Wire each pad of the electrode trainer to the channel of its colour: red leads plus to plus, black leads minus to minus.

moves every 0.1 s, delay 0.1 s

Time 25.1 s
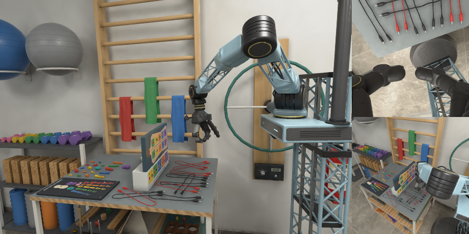C509 R540586541511599490559501581015t500479658i530625657m500518660r470625656e579470453

R523493494498497489500e499514492
R522493494498497490500e500513492
R520492495498498490500e500512493
R518492495498498491500e500511494
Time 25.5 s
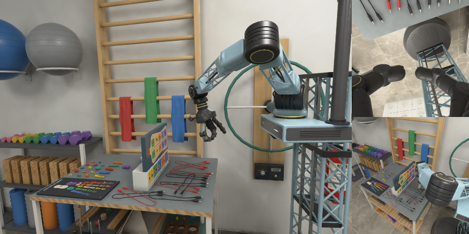C509 R549583539524596489556496583015t500479658i530625657m500518660r470625656e579474450

R515493496498499492500e499509495
R513493496499499493500e500508495
R511494497499499494500e500507496
R509495498499499495500e500506497
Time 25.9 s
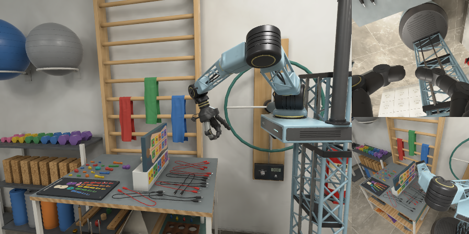C509 R555580537534593487554492584015t500479658i530625657m500518660r470625656e580478447

R507496498e500504498
R505497499500500498500e500503498
R504499499500500498500e499502500
R501500500e499501501
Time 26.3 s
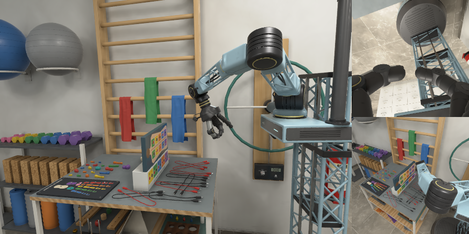C509 R559578536539591487552490584015t500479658i530625657m500518660r470625656e580480446

Re499500501
hold
hold
R500500500
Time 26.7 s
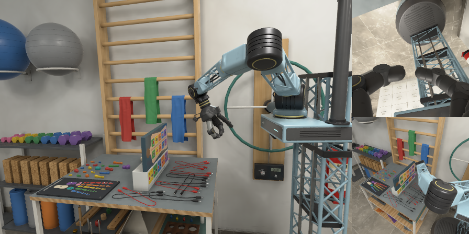C509 R559578536540591487552489585015t500479658i530625657m500518660r470625656e580480446

R493510502
R481528504e479520507
R469544507e469532510
R465550508e466537513
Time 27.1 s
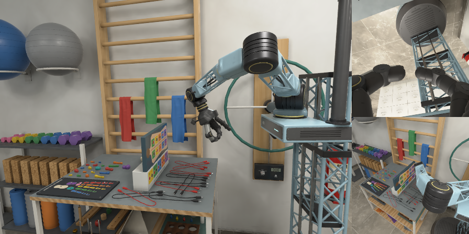C509 R552588537540591487552489585015t500479658i530625657m500518660r470625656e573487448

R466550508e468536515
R466549508e471535515
R465550507e473535516
R465550507e475535516
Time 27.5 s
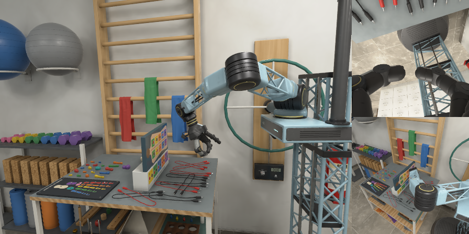C509 R539608540541590487552489585015t500479658i530625657m500518660r470625656e561501455

R466550508e476536517
R466549508e477536519
R473539506e484528514
R486521503
